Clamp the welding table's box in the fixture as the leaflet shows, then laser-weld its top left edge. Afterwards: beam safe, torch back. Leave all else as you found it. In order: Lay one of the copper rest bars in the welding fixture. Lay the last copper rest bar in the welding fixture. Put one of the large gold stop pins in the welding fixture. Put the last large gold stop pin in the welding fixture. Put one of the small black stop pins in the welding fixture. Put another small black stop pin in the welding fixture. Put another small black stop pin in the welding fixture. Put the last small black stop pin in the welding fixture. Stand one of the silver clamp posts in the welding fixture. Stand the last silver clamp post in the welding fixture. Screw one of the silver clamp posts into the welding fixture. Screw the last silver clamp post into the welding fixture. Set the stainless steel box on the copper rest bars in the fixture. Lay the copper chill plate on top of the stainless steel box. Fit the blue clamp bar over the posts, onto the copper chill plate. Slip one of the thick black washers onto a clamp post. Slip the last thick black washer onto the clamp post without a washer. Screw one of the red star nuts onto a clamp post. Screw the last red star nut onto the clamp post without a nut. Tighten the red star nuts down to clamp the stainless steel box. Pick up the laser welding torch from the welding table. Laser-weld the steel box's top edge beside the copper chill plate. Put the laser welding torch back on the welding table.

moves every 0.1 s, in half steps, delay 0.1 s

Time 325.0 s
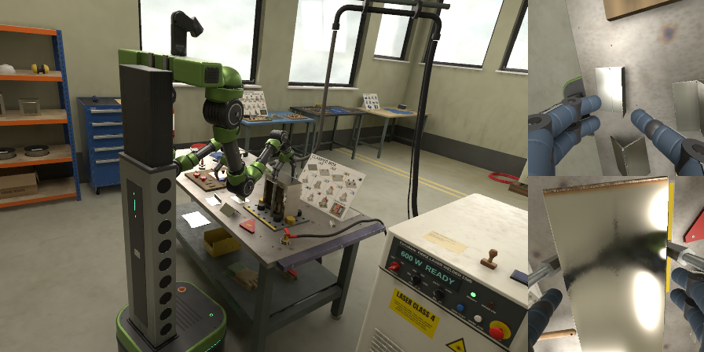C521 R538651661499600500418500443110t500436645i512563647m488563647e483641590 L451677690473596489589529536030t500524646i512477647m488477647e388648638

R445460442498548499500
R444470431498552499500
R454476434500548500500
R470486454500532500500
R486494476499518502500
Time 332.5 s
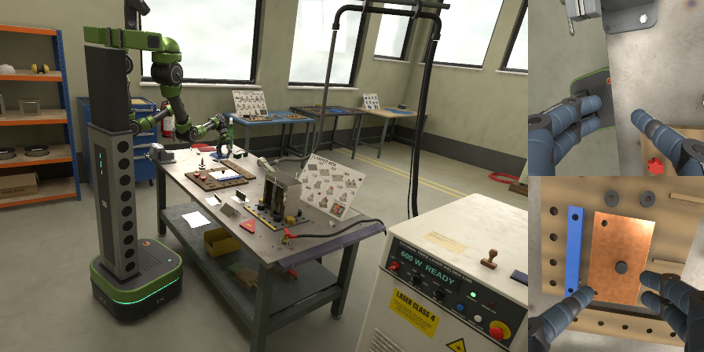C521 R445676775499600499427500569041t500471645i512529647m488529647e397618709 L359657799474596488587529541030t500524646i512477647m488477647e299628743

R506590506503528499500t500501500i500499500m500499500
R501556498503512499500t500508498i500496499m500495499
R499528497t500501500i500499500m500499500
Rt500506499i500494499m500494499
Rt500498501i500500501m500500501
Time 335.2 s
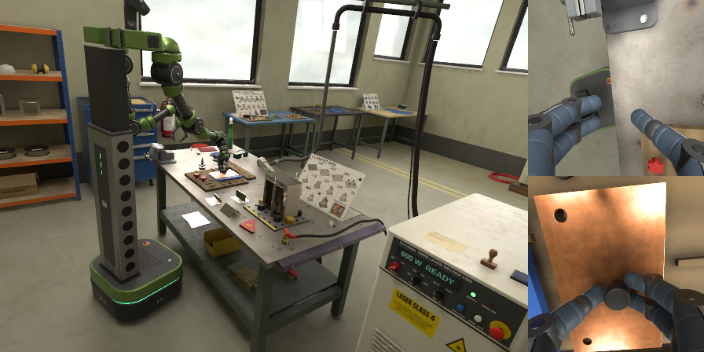C521 R444700778500600500438500579017t500482646i512516647m488516646e401610720 L359657799474596488587529541030t500524646i512477647m488477647e299628743

Rt500499500i500501500m500495500
Rt500507497i500495498m500496498
Rt500520492i500485495m500488495
Rt500531484i500476489m500480490
Rt500532482i500475488m500478489
Rt500530483
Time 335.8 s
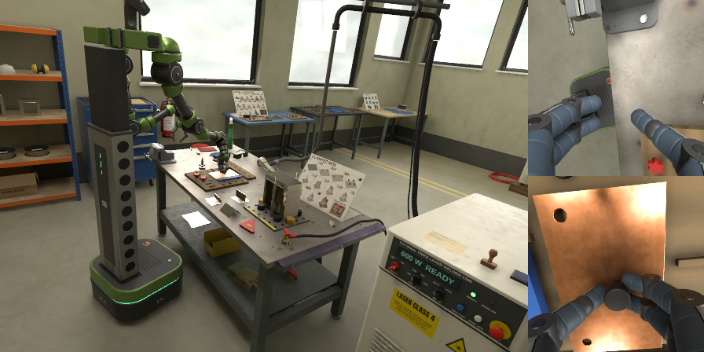C521 R444701778500600500438500579012t500484644i512514646m488512646e401610720 L359657799474596488587529541030t500524646i512477647m488477647e299628743

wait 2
R497496498
R498468496
R504436490
R525408471
R548402443
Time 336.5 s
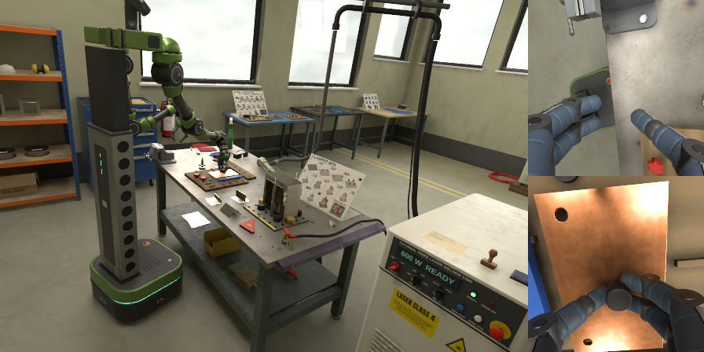C521 R445696778500600500438500578010t500485644i512513645m488512645e400614715 L359657799474596488587529541030t500524646i512477647m488477647e299628743

R565406415
R574418405500502500500
R577426400
R575436396
R573438395498502499500
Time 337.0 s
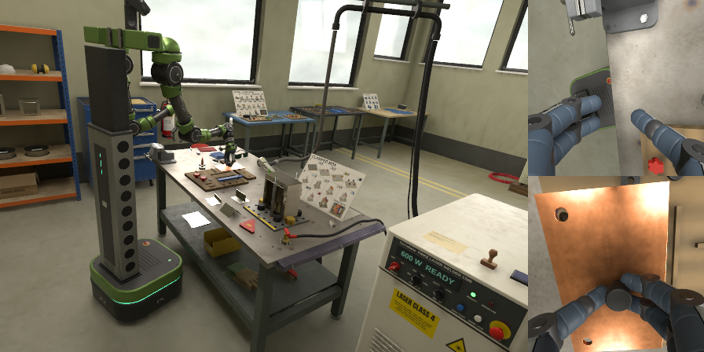C521 R459679760499600500439499579010t500485644i512513645m488512645e400620700 L359657799474596488587529541030t500524646i512477647m488477647e299628743

R571438394
R570436393498502499500
R570436393498504499500
R570438393
R572438396
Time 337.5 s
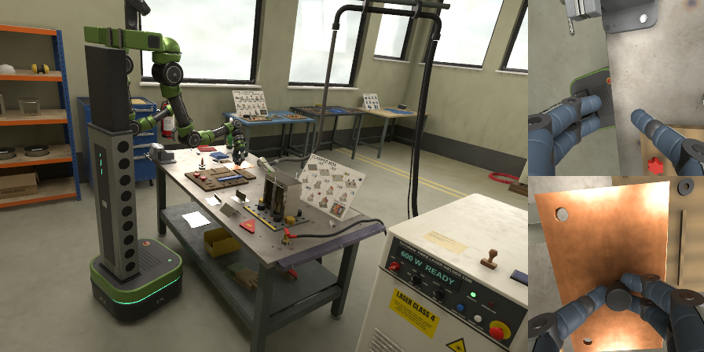C521 R474667738499600500440499580010t500485644i512513645m488512645e403623691 L359657799474596488587529541030t500524646i512477647m488477647e299628743

R574438397501502498500
R575438396501502498500t500528484i500477489m500478488
R575438396501504498500
R575440396
R575440396
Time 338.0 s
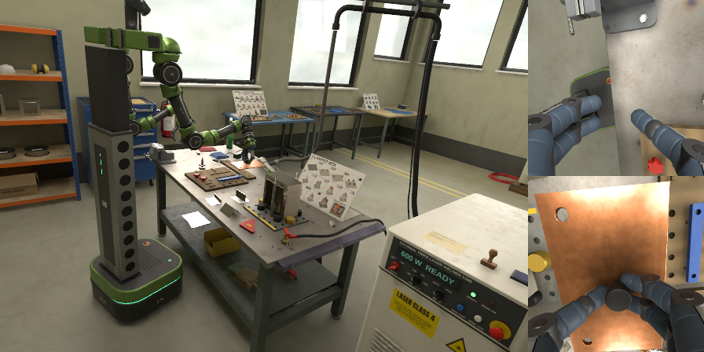C521 R490656716499600501441499581010t500485644i512513645m488511645e409622686 L359657799474596488587529541030t500524646i512477647m488477647e299628743

R575442396
R576442394
R574444393498502499500
R572444392
R569446390
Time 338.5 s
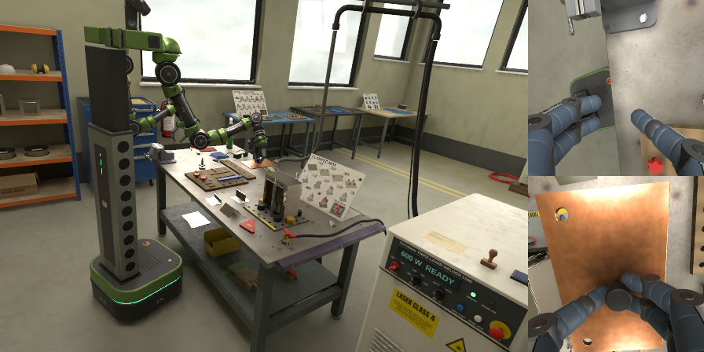C521 R507646694499600501442499582010t500485644i512513645m488511645e421618681 L359657799474596488587529541030t500524646i512477647m488477647e299628743

R565450389499500497500
R559458391
R545478410
R530498434
R513506464
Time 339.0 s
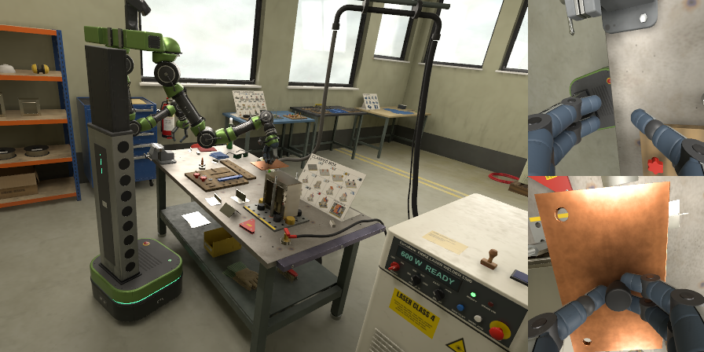C521 R520639672499600501443499582010t500485644i512513645m488511645e430613675 L359657798474596488587529541030t500524646i512477647m488477647e299628743

hold
hold
hold
R496492500498500499500
hold
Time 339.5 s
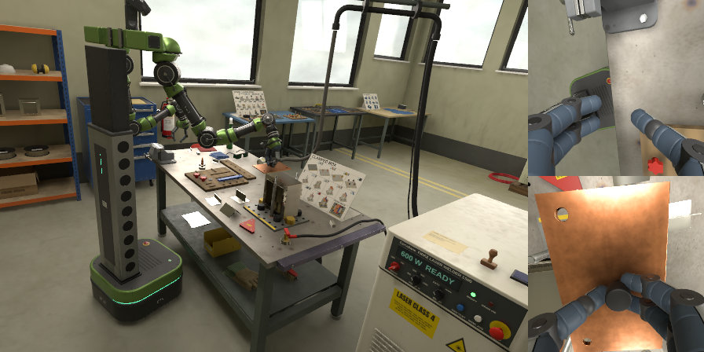C521 R521641669500600501442499582010t500485644i512513645m488511645e430613674 L359657799474596488587529541030t500524646i512477647m488477647e299628743

hold
R507480504498498499500
R515470507497494498500
R516478508
R507498504498496496500
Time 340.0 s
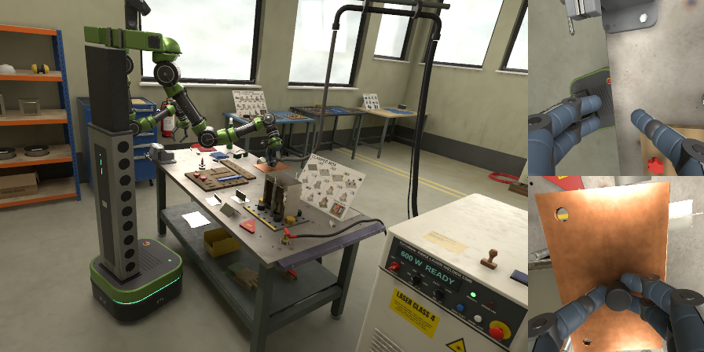C521 R523639670500600499441501581010t500485644i512513645m488511645e432612675 L359657798474596488587529541030t500524646i512477647m488477647e299628743

R499510502
hold
hold
hold
hold
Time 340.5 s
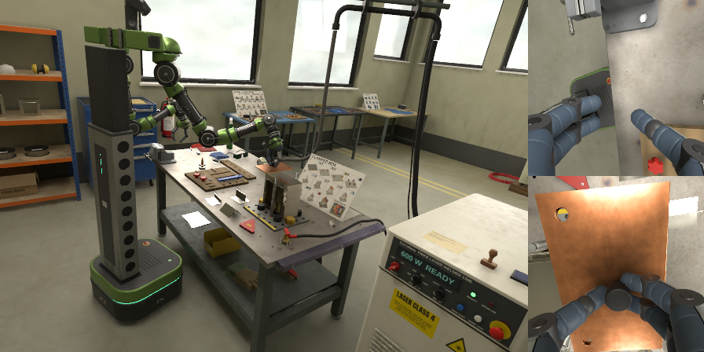C521 R524641670502600499440502580010t500485644i512513645m488511645e431613675 L359657799474596488587529541030t500524646i512477647m488477647e299628743

hold
hold
R494488501
hold
hold
R494490501
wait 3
R511492493
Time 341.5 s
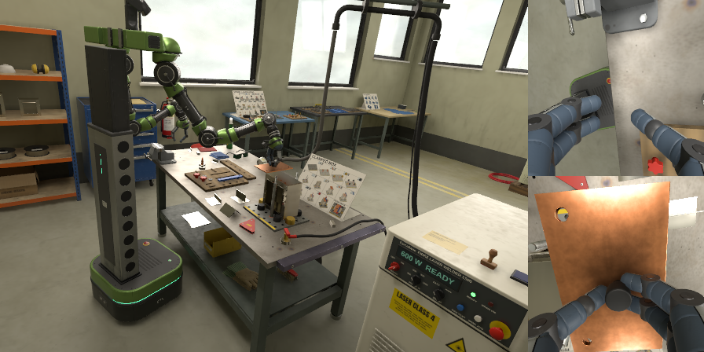C521 R524641670502600499440502580010t500485644i512513645m488511645e431613675 L359657799474596488587529541030t500524646i512477647m488477647e299628743

R528492485500500500500
R542494479
R545494476
R544494478500500500500
R542494479
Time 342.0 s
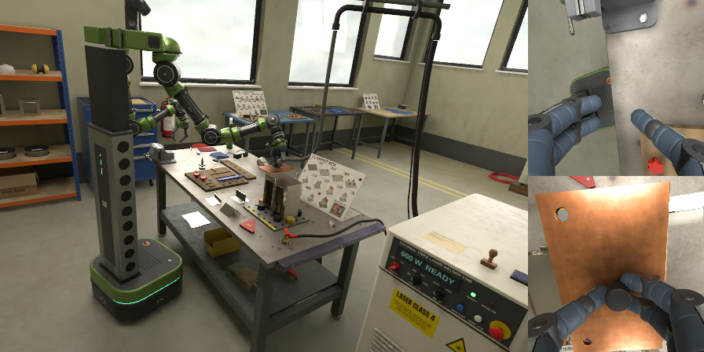C521 R531642667501600499440502580010t500485644i512513645m488511645e437608674 L359657798474596488587529541030t500524646i512477647m488477647e299628743

R527496486500500500500
R514500492t500528485m500477487
R502500497
R498502499
R496504500
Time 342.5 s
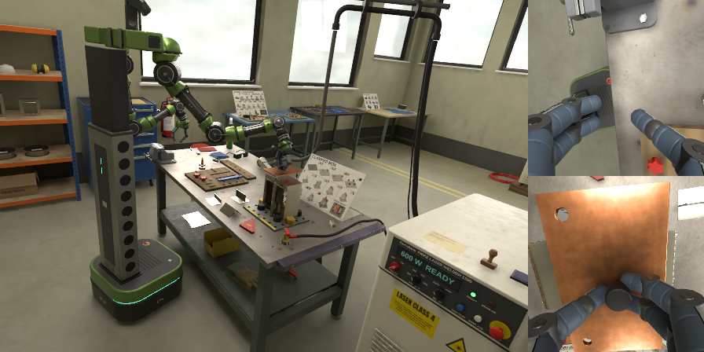C521 R536643665501600499440501580010t500485644i512513645m488511645e441605673 L359657799474596488587529541030t500524646i512477647m488477647e299628743

R496504500
R496500500
hold
hold
hold
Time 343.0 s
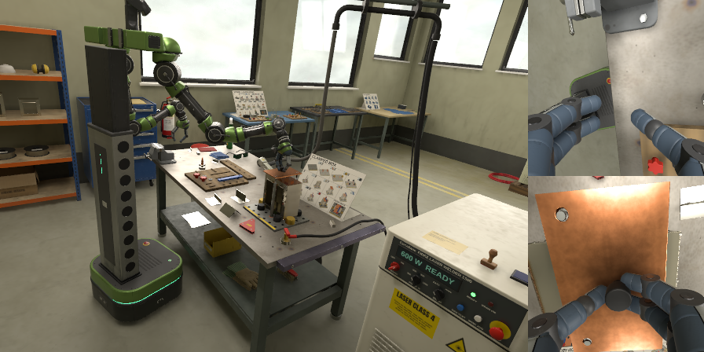C521 R537645665501600499440501580010t500485644i512513645m488511645e440605673 L359657798474596488587529541030t500524646i512477647m488477647e299628743

R496498500
R496508500
R496516500
R496518500
R496518500
R496514500
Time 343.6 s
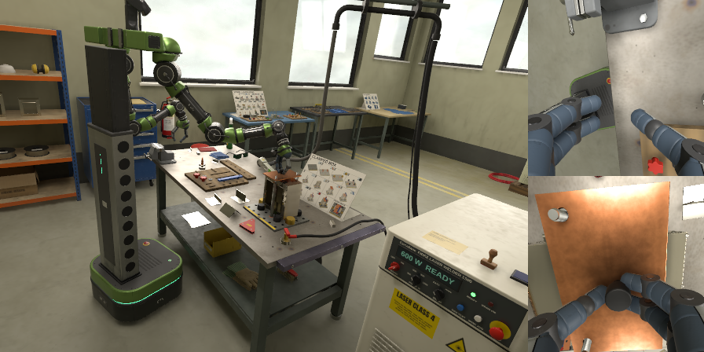C521 R537650665501600499440501580010t500485644i512513645m488511645e440606673 L359657798474596488587529541030t500524646i512477647m488477647e299628743

R496508500
hold
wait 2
R496496500t500515494i500488496m500488495
Rt500501500i500499500m500499500
Rt500499500i500501500m500501500
